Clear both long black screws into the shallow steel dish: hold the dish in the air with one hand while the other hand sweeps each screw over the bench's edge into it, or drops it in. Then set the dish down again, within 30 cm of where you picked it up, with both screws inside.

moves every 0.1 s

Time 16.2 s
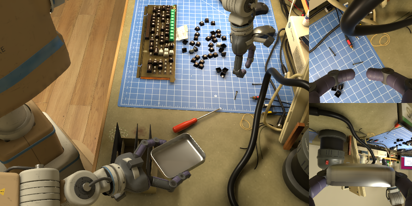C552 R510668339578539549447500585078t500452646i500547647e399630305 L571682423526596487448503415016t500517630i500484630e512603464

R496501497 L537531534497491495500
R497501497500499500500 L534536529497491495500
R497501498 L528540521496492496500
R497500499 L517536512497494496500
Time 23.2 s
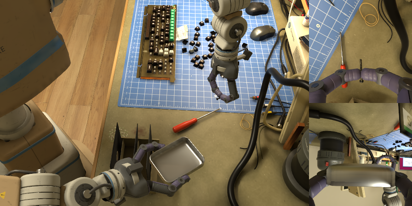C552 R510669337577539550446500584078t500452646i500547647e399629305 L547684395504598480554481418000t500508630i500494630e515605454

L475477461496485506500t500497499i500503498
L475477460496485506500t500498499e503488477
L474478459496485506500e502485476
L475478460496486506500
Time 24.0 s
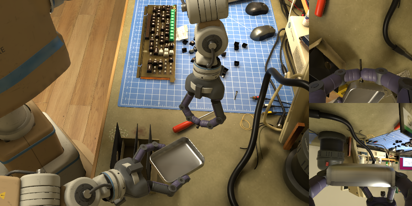C552 R510669337577539550446500584078t500452646i500547647e399630305 L527667360498595470586487452000t500508630i500494631e516595434

L475483457497484508500
L476487458496484508500
L478494462496483508500
L482501470497484508500
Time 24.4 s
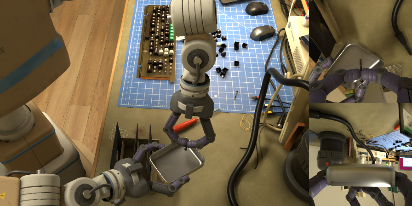C552 R510669337577539550446500584078t500452646i500547647e399630305 L517663342495594465597496474000t500508630i500494631e515594421

L489509482497489506500
L494513493498494503500
L498509499499497501500
hold
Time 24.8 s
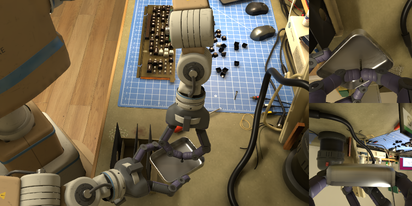C552 R510669337577539550446500584078t500452646i500547647e399630305 L516667339494593463599500483000t500508630i500494631e515597418

L498499501
hold
Li500501499
Lt500499500i500500499
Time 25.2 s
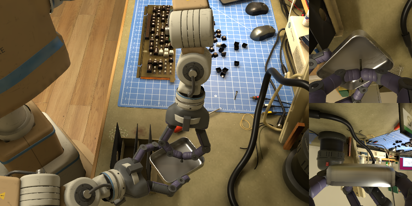C552 R510669337577539550446500584078t500452646i500547647e399630305 L516667339494593463599500483000t500508630i500493631e515597419

Lt500506500i500493500
Lt500507500i500492500
hold
hold
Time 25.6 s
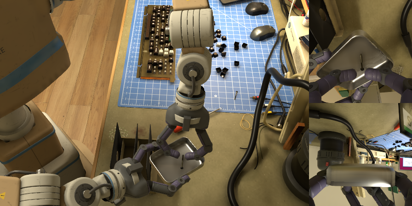C552 R510669337577539550446500584078t500452646i500547647e399630305 L516667339494593463599500483012t500514630i500486630e515598419

L498496501t500502500i500497500
L499487506501499500500t500502500
L500478515502498501500
L503484532503496501500
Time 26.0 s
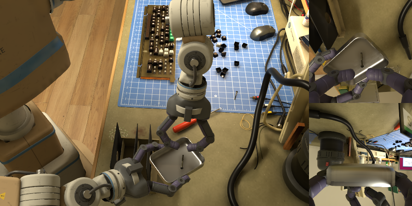C552 R510669337577539550446500584078t500452646i500547647e399630305 L516662344494593464599501485016t500516630i500484630e515595421

L507496547504495500500e504494536
L511507554504495500500e503497542
L513513554504496500500e502505541
L516518553504496501500e500511537
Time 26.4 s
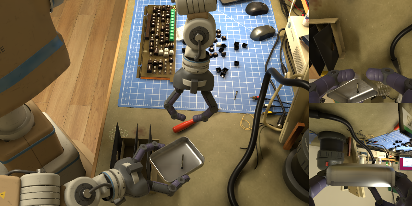C552 R510669337577539550446500584078t500452646i500547647e399629305 L522666366496595469600501492016t500516630i500484630e516595439

L519519552504496501500
L521519549504496500500
L523520549504496500500
L525521547504495500500
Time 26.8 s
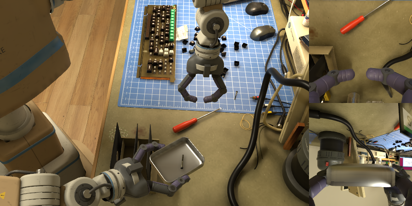C552 R510669337577539550446500584078t500452646i500547647e399630305 L532675388497596473600503498016t500516630i500484630e515601454

L528521546504495499500
L531521545504495499500
L532520542504496499500
L535521540504495499500
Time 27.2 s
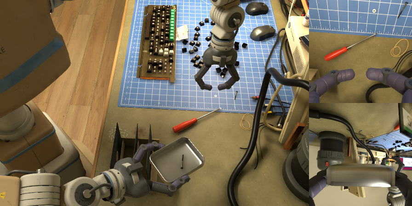C552 R510669337577539550446500584078t500452646i500547647e399630305 L546685407499598478600503505016t500516630i500484630e513606462

L538521537504495499500
L539523534504495499500
L539524530504495498500
L536527523504495498500
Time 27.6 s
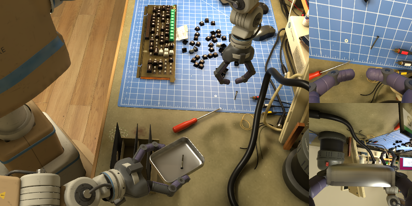C552 R510669337577539550446500584078t500452646i500547647e399630305 L564696421500599483599502513016t500516630i500484630e515609455

L529529516503496498500
L519526508503497498500
L508520503502498498500
L501511499
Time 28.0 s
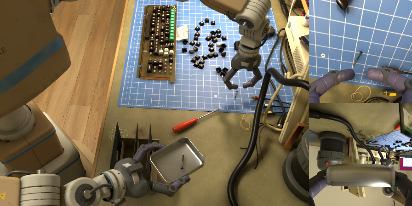C552 R510669337577539550446500584078t500452646i500547647e399630305 L571706425501599487599501517016t500516630i500484630e518616442

hold
hold
hold
hold
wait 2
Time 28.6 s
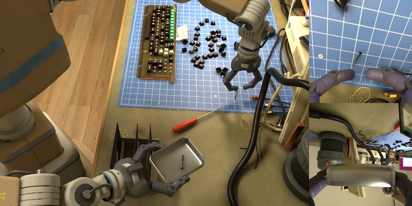C552 R510669337577539550446500584078t500452646i500547647e399630305 L571708424502599487599500517016t500516630i500484630e518617442

L496498501
hold
hold
hold
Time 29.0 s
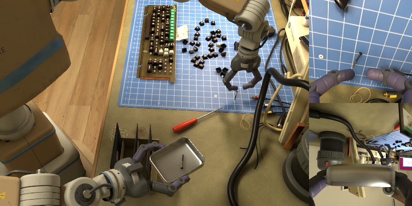C552 R510669337577539550446500584078t500452646i500547647e399630305 L571708425502599487599500517016t500516630i500484630e517617442

L495506500501502500500
L494514500503505500500
L495516500
L496513500501502500500
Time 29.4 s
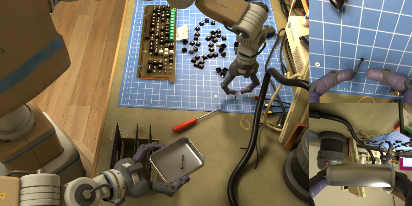C552 R510669337577539550446500584078t500452646i500547647e399630305 L570714425501599489599500512016t500516630i500484630e517620439

L497510500
L497507501
hold
hold
Li500500501
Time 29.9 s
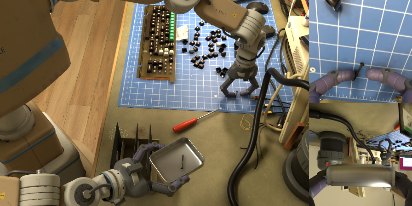C552 R510669337577539550446500584078t500452646i500547647e399630305 L570717425501599489599500512016t500516629i500484630e517624437

hold
Lt500495501i500504501
hold
Li500504501
Lt500497500i500505500
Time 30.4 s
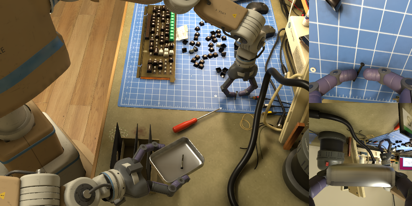C552 R510669337577539550446500584078t500452646i500547647e399630305 L570717425501599489599500512008t500512630i500487630e517624437

Lt500497500
L496499500i500505500
L496499500t500497501i500504501
Lt500497501i500504501
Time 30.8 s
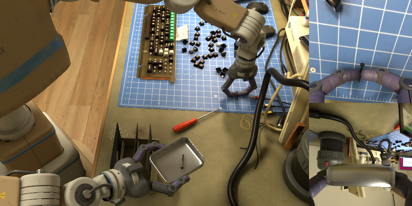C552 R510669337577539550446500584078t500452646i500547647e399630305 L570717425501599489599500512000t500508629i500492630e517623437

Lt500497501i500504501
Lt500501500i500502499
Lt500499498i500504497
hold
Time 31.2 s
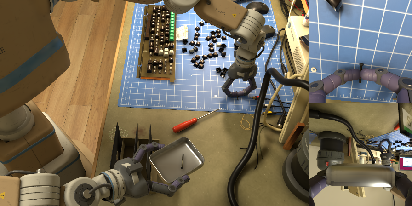C552 R510669337577539550446500584078t500452646i500547647e399630305 L570717425501599489599500512000t500508629i500493630e517624437

Lt500497499i500505498
L497495500
L497490500
L496483499
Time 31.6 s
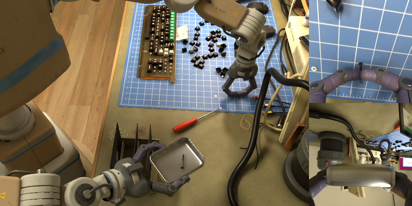C552 R510669337577539550446500584078t500452646i500547647e399630305 L570715425501599490599500512000t500508630i500494630e517622438

L492477498499499500500
L483472492497499500500
L475469484496499499500e496477537
L470468477496498499500e494481532
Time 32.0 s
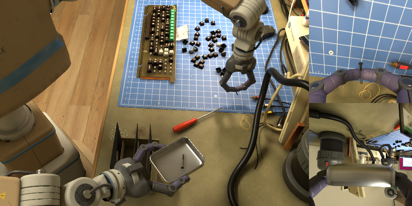C552 R510669337577539550446500584078t500452646i500547647e399630305 L565705421503599486599499513000t500508630i500494630e516613451

L466470472496498499500e495487525
L465473470496499500500
L465474468496499500500
L466475467496498500500
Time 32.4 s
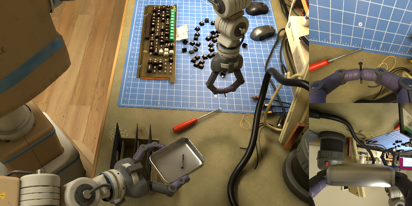C552 R510669337577539550446500584078t500452646i500547647e399630305 L552693408505598481599498516000t500508630i500494630e514609461

L467476466495499500500
L468476465495499500500
L469477464496499500500
L470477463496499500500
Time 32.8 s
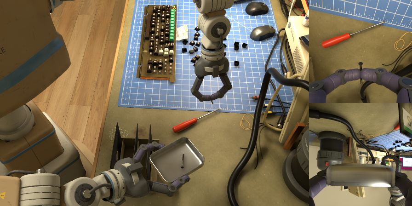C552 R510669337577539550446500584078t500452646i500547647e399630305 L539684393507597475598497519000t500508630i500494630e514607460

L471477461495498500500
L473476461495498500500e505487477
L474477461496499500500e506488474
L475477461496499500500e505490471
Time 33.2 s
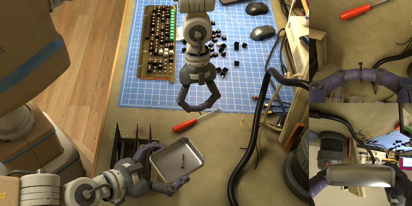C552 R510669337577539550446500584078t500452646i500547647e399629305 L528674377509595469598498521000t500508630i500494630e516602451

L476478459495498500500e503488468
L478478458495498499500e502489467
L480478457495499499500e500489464
L481480456495498500500
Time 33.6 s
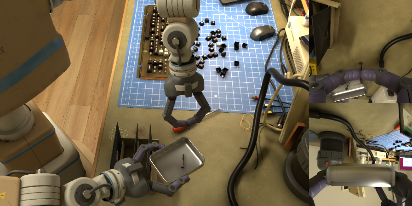C552 R510669337577539550446500584078t500452646i500547647e399630305 L519665358510592463597498524000t500508630i500494630e517597436

L484484456494498500500
L487493459494498499500
L490502463494498499500
L494510477495498499500
